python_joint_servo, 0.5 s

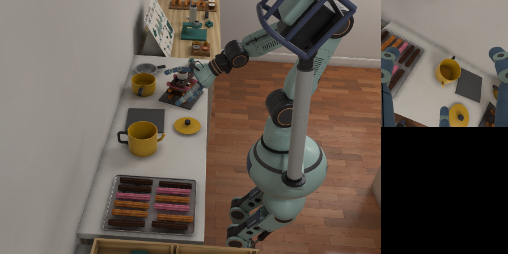R joints -17 -30 140 -16 12 111, 373 104 1209, 76 20 -62, 20 -98 -7, 142, tips 0 -82 147, 71 41 147, -71 41 147. Torso joints 284. Base. Camera 134 1317 2036, 12 -77 -63, -98 -19 5
arm.servo_j([-0.300, -0.524, 2.446, -0.277, 0.205, 1.930])
arm.gripper.move(0.142)
arm.move_thumb(0.000, -0.082, 0.147)
arm.move_index(0.071, 0.041, 0.147)
arm.move_middle(-0.071, 0.041, 0.147)
torso.move(0.284)
base.move(0.000, 0.000, 0.000)

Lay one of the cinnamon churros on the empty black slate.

arm.servo_j([-0.398, -0.444, 2.399, -0.442, 0.298, 2.156])
arm.gripper.move(0.124)
arm.move_thumb(0.000, -0.069, 0.147)
arm.move_index(0.060, 0.035, 0.147)
arm.move_middle(-0.060, 0.035, 0.147)
